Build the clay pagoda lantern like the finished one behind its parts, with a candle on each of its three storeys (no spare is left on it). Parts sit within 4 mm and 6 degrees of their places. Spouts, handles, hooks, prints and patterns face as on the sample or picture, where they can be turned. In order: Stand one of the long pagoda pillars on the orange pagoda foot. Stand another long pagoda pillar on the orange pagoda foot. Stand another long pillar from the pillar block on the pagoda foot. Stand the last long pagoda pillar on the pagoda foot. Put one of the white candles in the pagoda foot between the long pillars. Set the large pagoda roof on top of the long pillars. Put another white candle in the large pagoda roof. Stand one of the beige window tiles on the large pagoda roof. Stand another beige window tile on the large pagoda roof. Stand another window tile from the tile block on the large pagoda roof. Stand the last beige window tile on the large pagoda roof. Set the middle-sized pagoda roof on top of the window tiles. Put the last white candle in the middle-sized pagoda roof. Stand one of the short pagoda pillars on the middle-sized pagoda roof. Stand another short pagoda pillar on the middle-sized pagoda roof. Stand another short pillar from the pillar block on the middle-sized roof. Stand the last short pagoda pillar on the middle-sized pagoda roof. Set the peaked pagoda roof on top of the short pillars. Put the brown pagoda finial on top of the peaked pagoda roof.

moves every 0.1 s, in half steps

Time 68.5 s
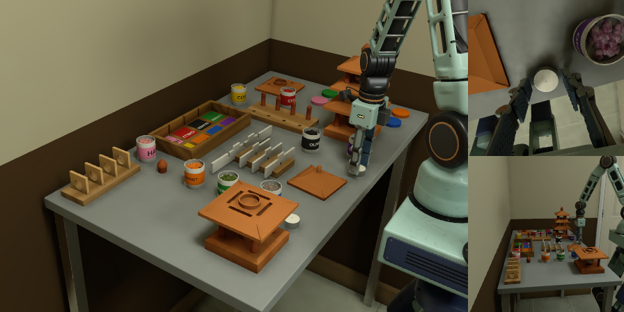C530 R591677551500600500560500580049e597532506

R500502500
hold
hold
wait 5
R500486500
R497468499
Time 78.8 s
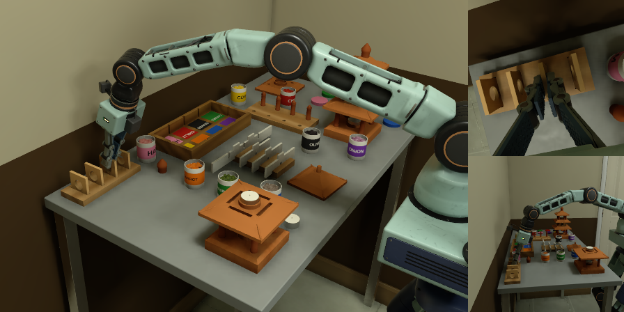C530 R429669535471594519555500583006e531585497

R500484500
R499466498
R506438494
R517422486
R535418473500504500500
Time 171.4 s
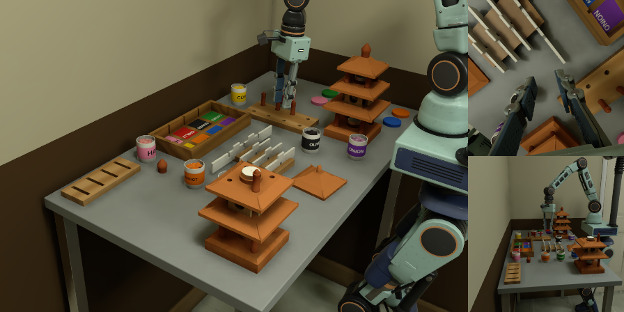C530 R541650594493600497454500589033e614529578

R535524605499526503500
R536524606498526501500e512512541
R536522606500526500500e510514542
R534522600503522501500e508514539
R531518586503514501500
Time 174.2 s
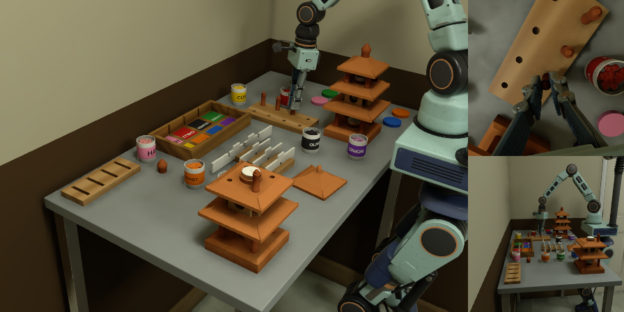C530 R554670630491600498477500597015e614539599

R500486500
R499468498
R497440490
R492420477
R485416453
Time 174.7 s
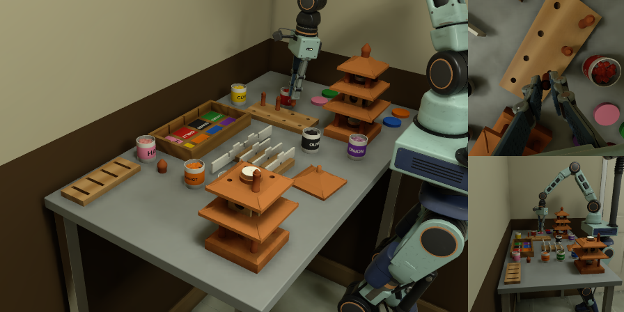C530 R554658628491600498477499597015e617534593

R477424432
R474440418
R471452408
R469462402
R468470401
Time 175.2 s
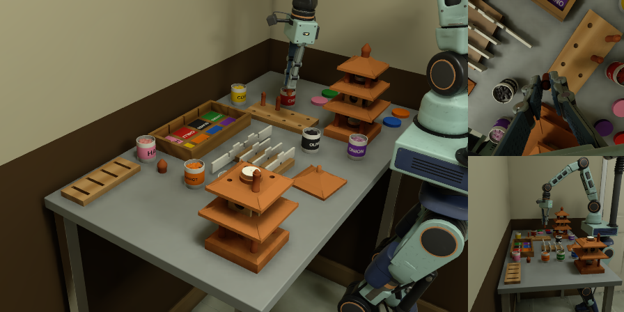C530 R546643606491600499477499597015e620527576

R467476399
R467482399
R467484399
R466484397
R467484399
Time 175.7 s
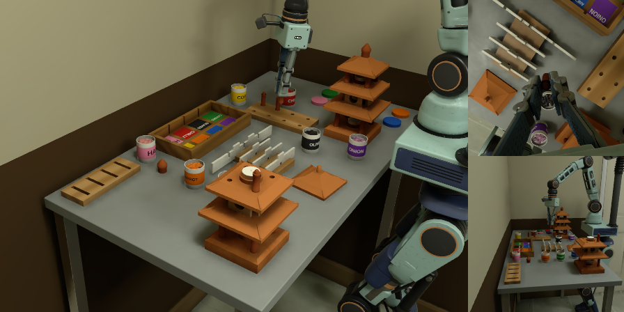C530 R537637578491600499477499597015e619525568

R467484399
R467484399
R466484397
R466484397500500500500
R467484399
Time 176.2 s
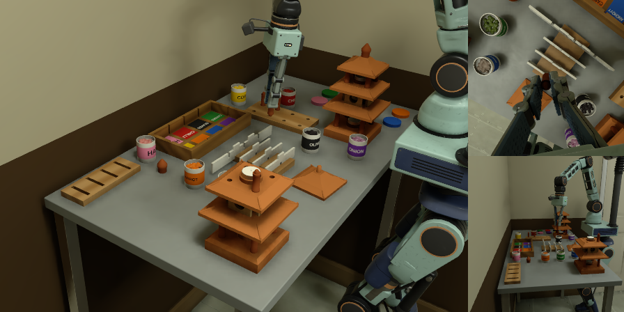C530 R528633550491600499477499597015e613527564

R467484399
R467484399e455518494
R467484399e450520489
R467484402
R466484397
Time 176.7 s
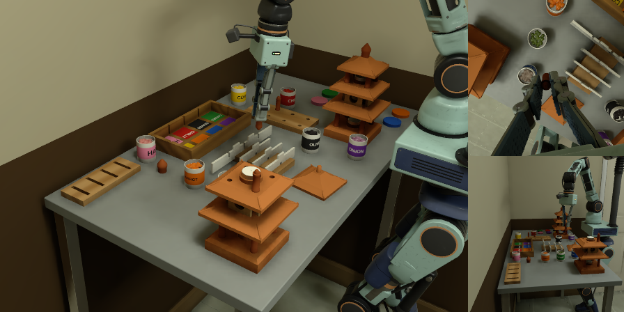C530 R520629526491600499477499597015e600531560

R466486397
R467486399
R467484399
R467484399
R467486399500500500500
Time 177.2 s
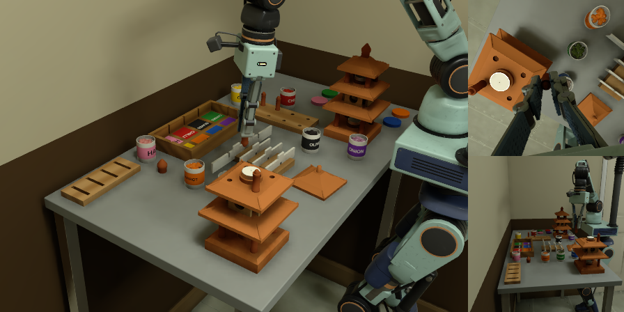C530 R510624495491600499477499597015e585541548

R468488403
R472494410
R479510431
R485526453
R492528477
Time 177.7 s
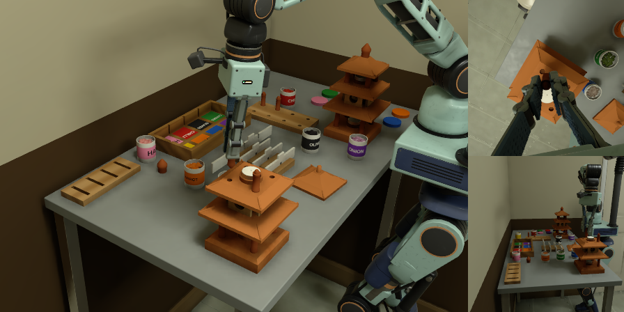C530 R503625474492600499477499597015e575553532

R496522493
R500512500
hold
hold
hold
R500502500
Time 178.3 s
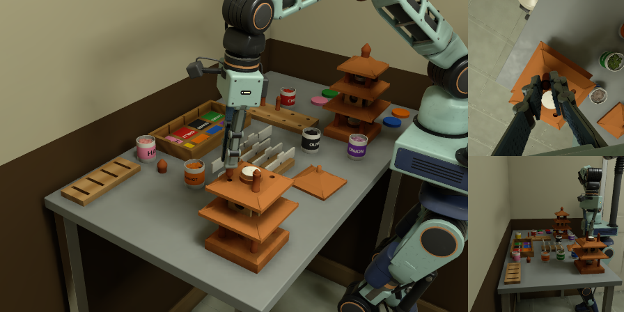C530 R503628473491600499477499597015e574554532

R502506499
R502510499500498500500
R500510500
R500508500
R500508500
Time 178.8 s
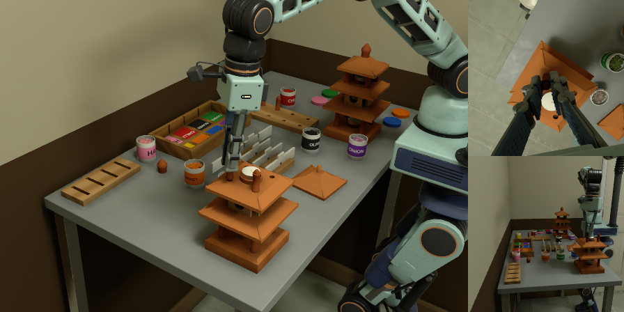C530 R503630473491600498476499597015e574554532

R500508500
R500510500
R500508500
hold
hold
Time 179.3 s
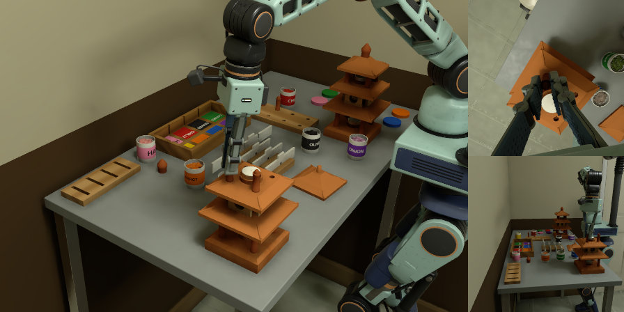C530 R503631473491600498476500597015e574554532

R500504500500500500515
hold
R498500501
hold
hold
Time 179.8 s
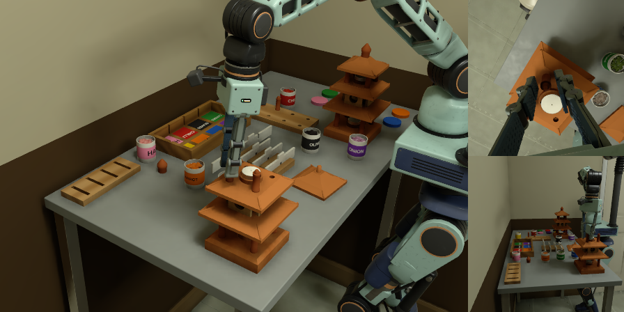C530 R503632473491600498476500597030e574554532

hold
R500486500
R501470502
R504448511
R508436526500500500503
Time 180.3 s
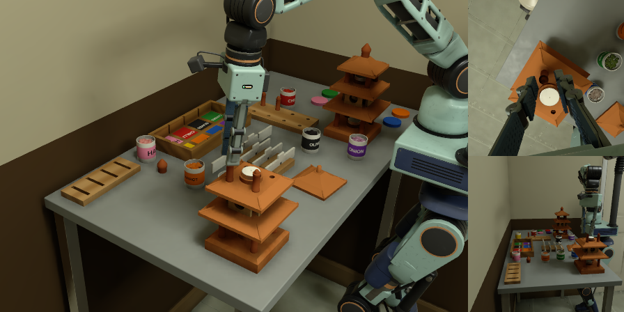C530 R503624474491600498476500597030e575552533

R513446555e522466543
R520468583
R523492600501500497500
R524508602
R524522602
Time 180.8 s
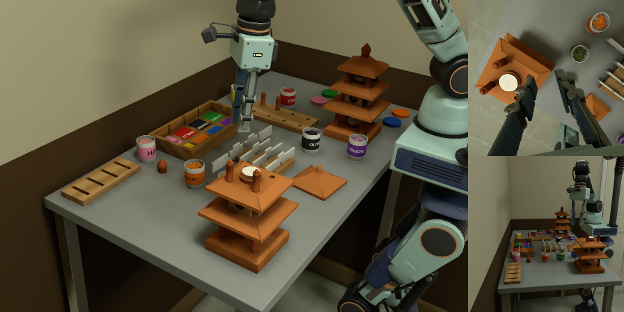C530 R509620498491600498476500597033e584541548

R524526602501500497500
R525526603
R524526599501502497500
R524528599
R524528602501500497500
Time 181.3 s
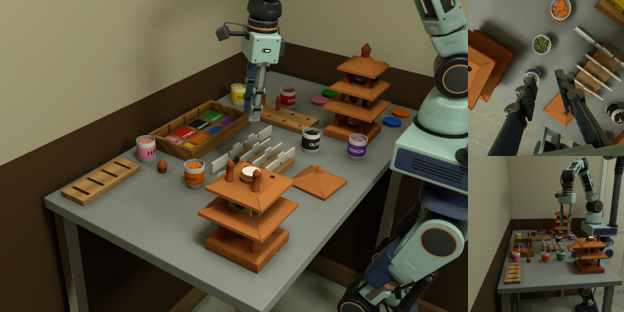C530 R515627523493600499477500597033e596533560

R523528600
R523528600502500496500
R524528602
R524528602501500497500e521494532
R525528603e520496535
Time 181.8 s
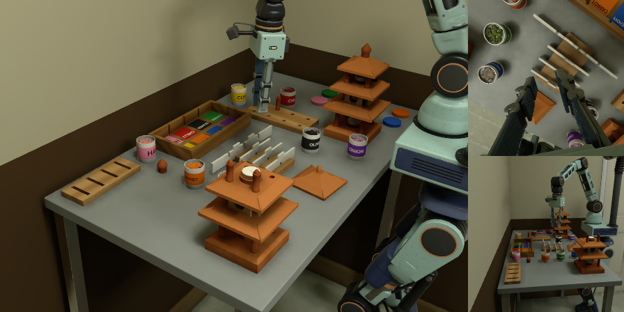C530 R522634551495600499477500597033e604531568

R524528602
R523528597502500499500
R525528601502500496500
R523528600
R524528602
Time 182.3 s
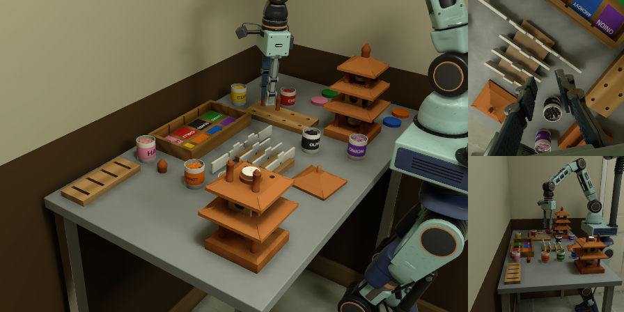C530 R529643581497600499476500597033e608531576

R524528602
R525528601501502497500
R524528602
R524528602
R525528601502500499500
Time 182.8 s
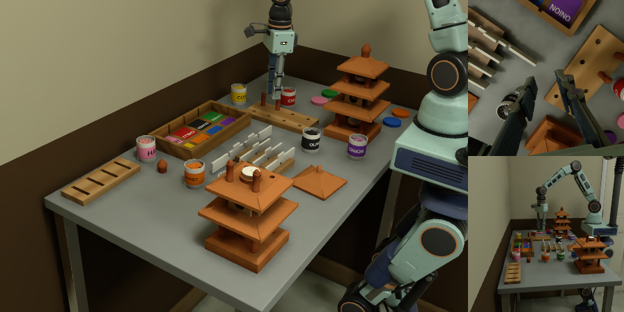C530 R536650608499600499477501597033e608534587

R524528602503500498500
R523528600
R522528595502500499500
R519524581e505526545
R514518565
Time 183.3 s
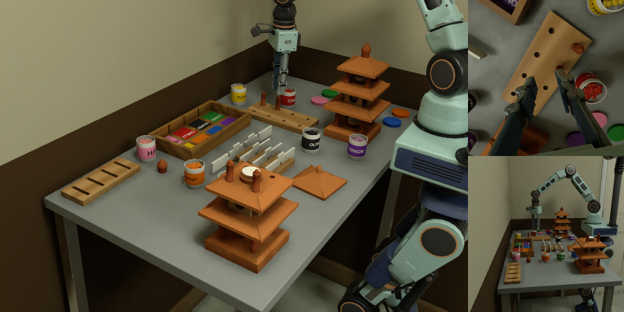C530 R542658633500600500477500597033e608541599

R511512544
R507506524
R502502511
R500500504
hold
hold
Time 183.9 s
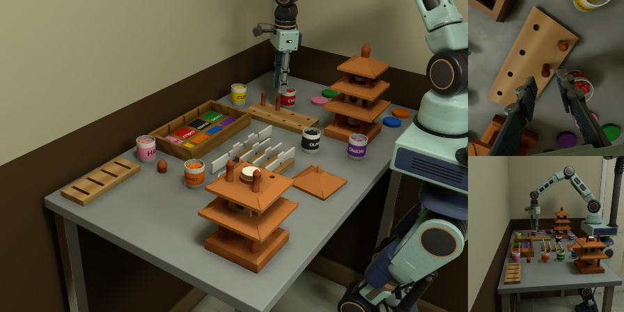C530 R543659638500600500477500597033e609544603

R499514498
R497530499
R498544501
R500546500
R499536498
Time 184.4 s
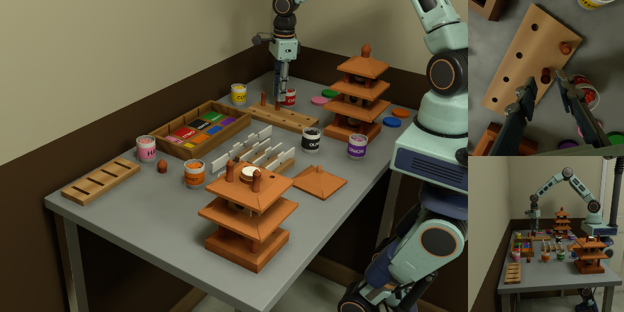C530 R543667638500600500477500597033e606547605

R499522498500500500478
R501510502
R501504502
hold
hold
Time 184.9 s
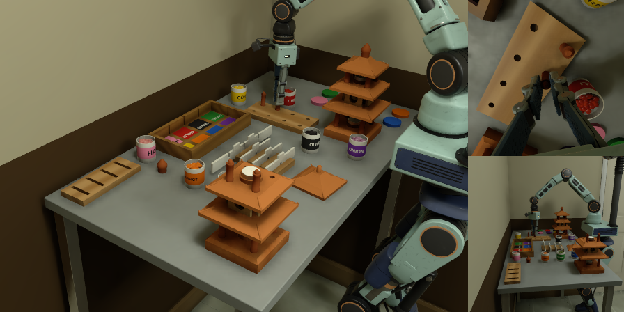C530 R543670638500600500477500597015e605548606

hold
R500500500500500500495
hold
hold
R500484500
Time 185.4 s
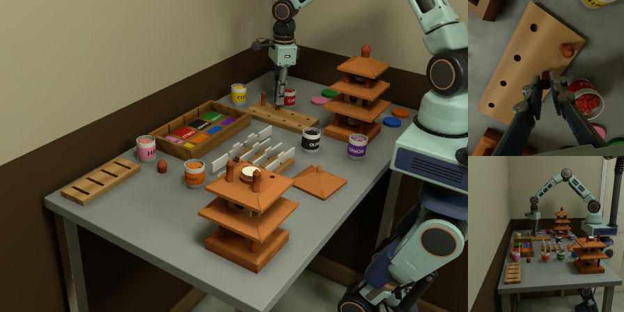C530 R543670638500600500477500597015e605548606

R501466497
R499438487
R495416471
R492412447
R491424424
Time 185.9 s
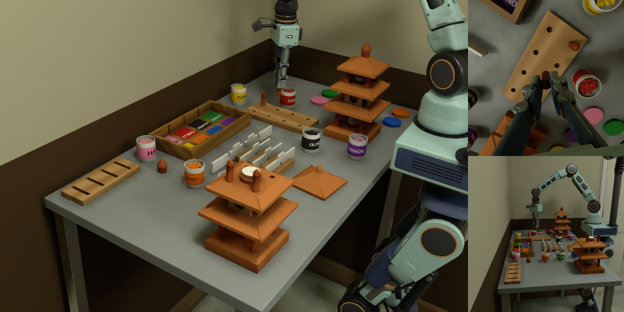C530 R542651630500600501477499597015e610540598

R490438406
R490452398
R487464392
R487472390
R488478391
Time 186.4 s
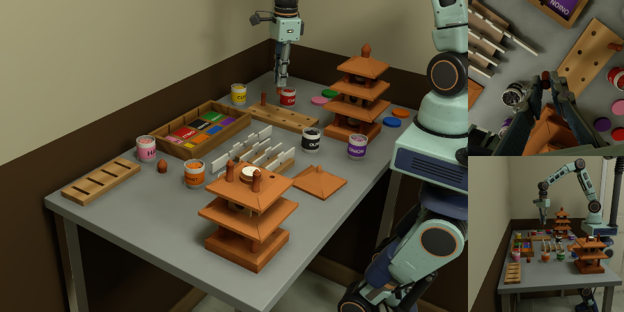C530 R539641605500600501477499597015e613531582

R487480390
R487484390497498499500
R488484387
R489482389
R487482390
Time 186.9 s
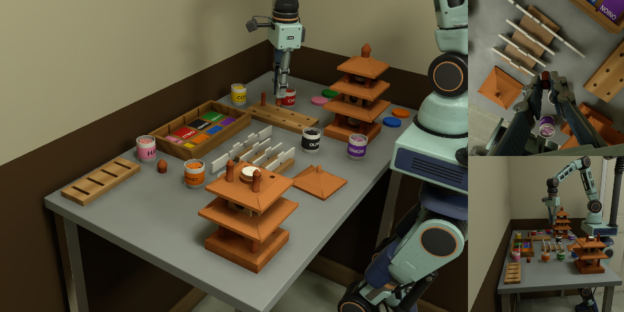C530 R535635571500600500476500597015e614527570

R487484390
R487484390e487502485
R487482390
R488484391
R489484389
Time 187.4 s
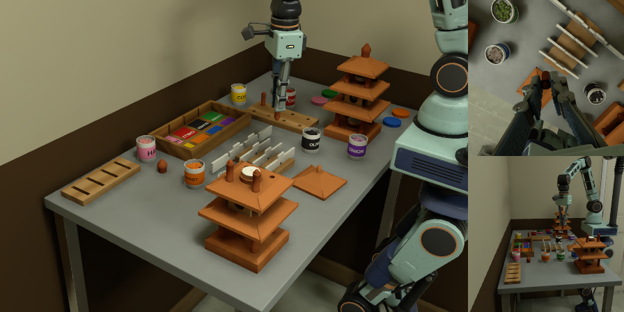C530 R532631544500600500476500597015e610527565

R487484390500500500500
R487484390
R487484390
R486482388
R487484390
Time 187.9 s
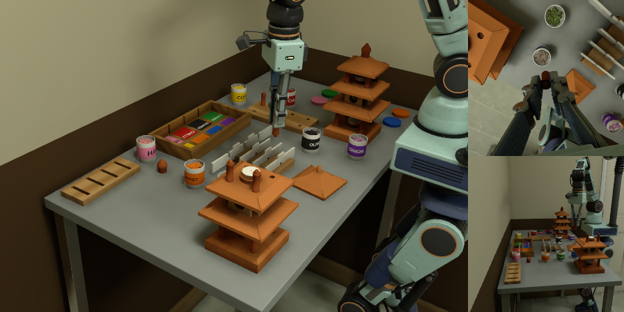C530 R528626510500600501476499597015e600531557

R488484391
R487484390
R487486390
R489492400
R493508419
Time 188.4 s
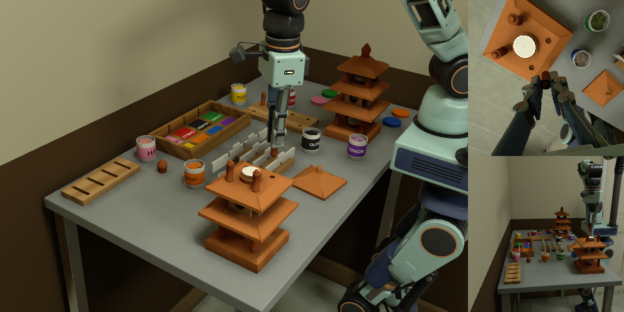C530 R525623482500600500476500597015e587539544

R494524446
R497528474e478518490
R498524492e487510501
R500514500
hold
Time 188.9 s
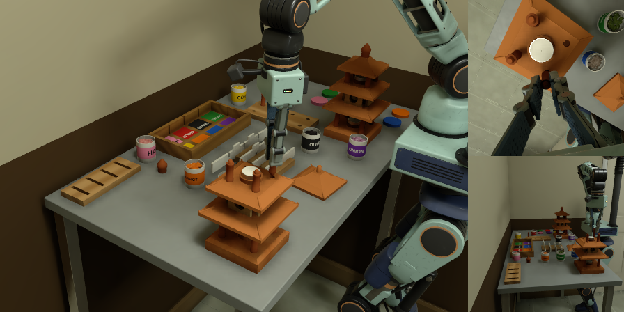C530 R524628476500600500476500597015e582543540

R501500502
hold
hold
hold
R500502500
R499506503
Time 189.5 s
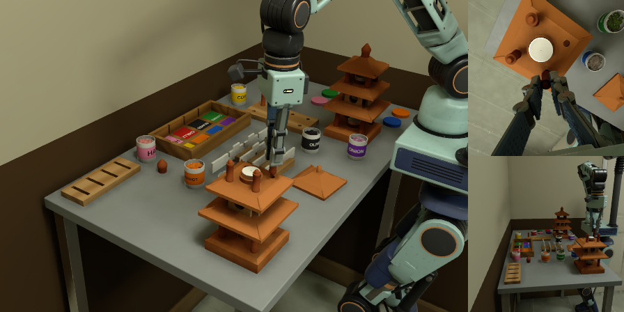C530 R524629477500600500476500597015e583543541

R499508503
R498508501
R500510500
R500510500
R500508500
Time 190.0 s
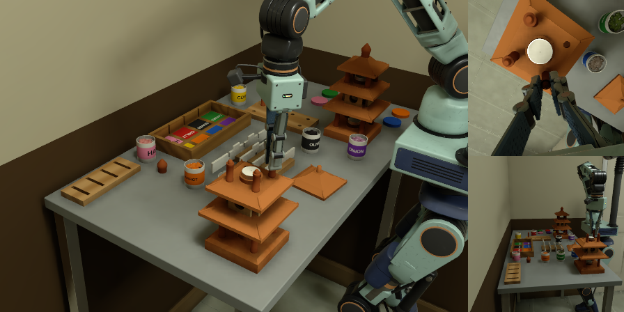C530 R524631477500600500476500597015e582544541

R500508500
R500506500
R500504500
hold
hold
R500500500
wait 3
R500502500500500500515
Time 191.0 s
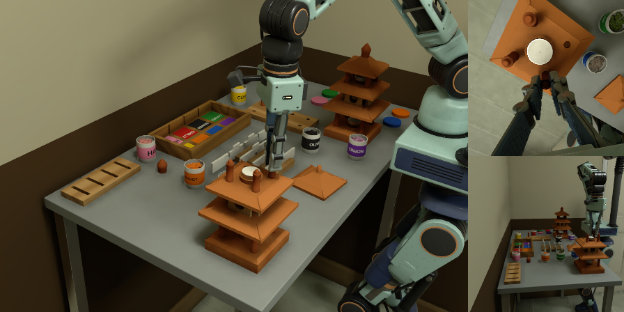C530 R524632477500600500476500597015e582544541

hold
hold
R500502500
hold
hold
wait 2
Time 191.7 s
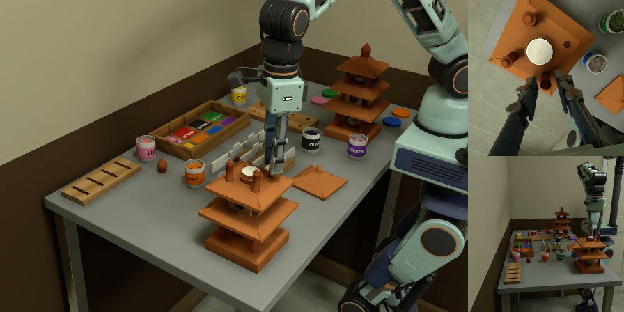C530 R524632477500600500476500597030e582544541

R500484500
R499464503
R502444515
R501436534502500499503
R501448566
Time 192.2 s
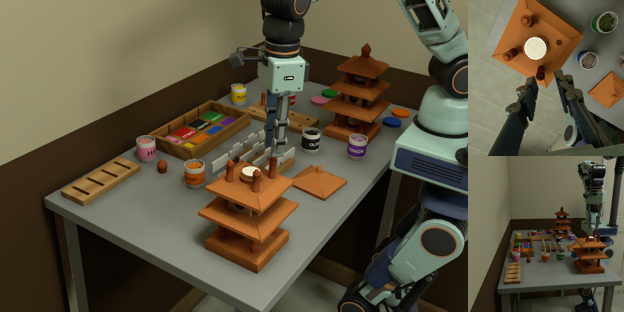C530 R524622481500600500477500597033e585541543

R503474593499500498500
R504498608
R505514610
R504524608
R504528611
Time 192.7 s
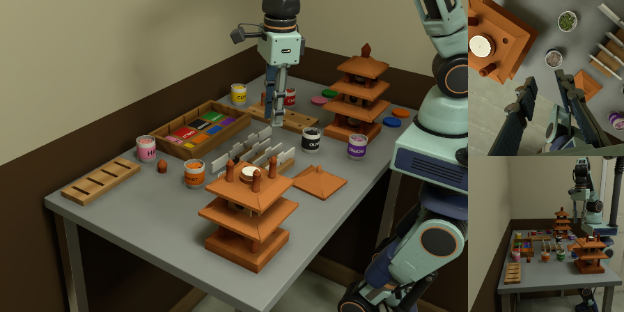C530 R526620505500600499477501597033e597533556

R502528612
R504530611
R504530608
R504530608e522494534
R504530608e515498535
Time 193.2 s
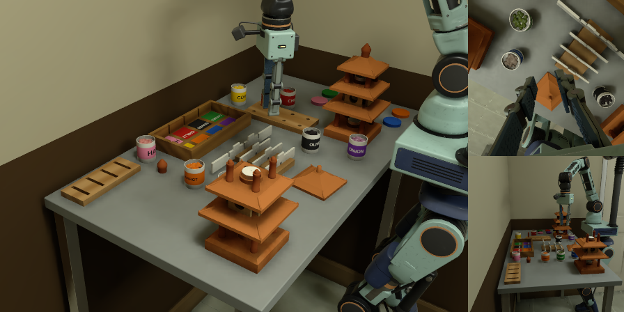C530 R527629538500600500476501597033e605530565

R504530611
R504528611
R503528609
R503530609
R505532610
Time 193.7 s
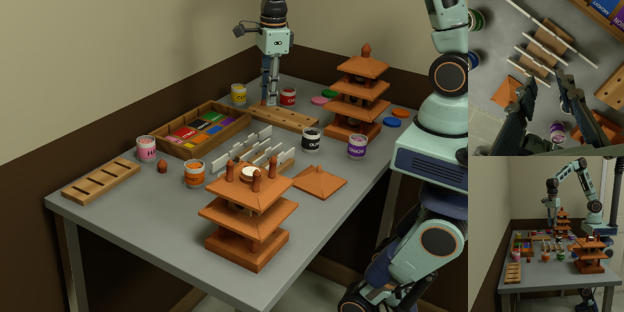C530 R528637569501600500476501597033e607531574

R504530608
R504528611
R503528609
R503530606
R504530608
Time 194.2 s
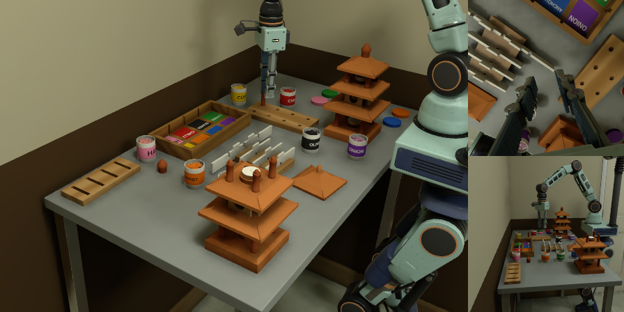C530 R529645595501600499476501597033e605535586

R504530611
R504530611e495532556
R504530608
R503528606501502502500
R502528605
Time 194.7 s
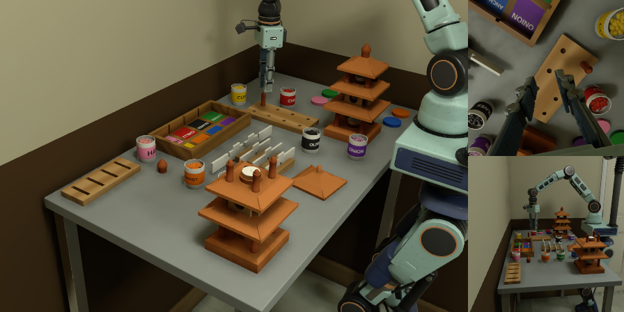C530 R531654628501600499477501597033e603545601

R503526590
R502520572
R501512550
R502508531
R501504513
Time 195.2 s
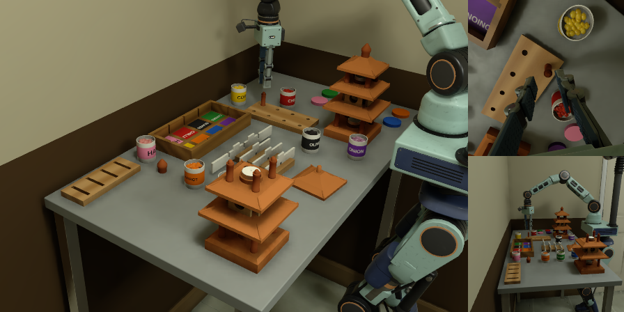C530 R531658646501600500477501597033e601553609

hold
hold
hold
R500514500
R499530498501498502500
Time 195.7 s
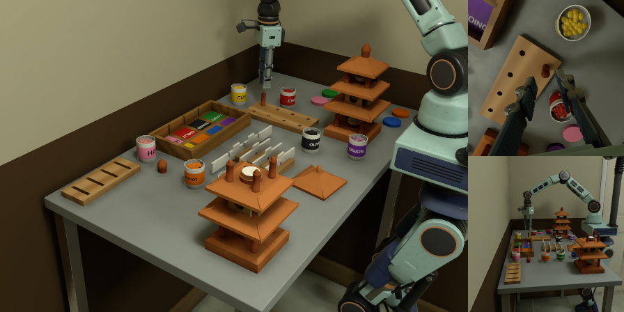C530 R532659646501600500477500597033e601553609

R499542498
R500544500
R500538500
R502524499500500500479
R500510500
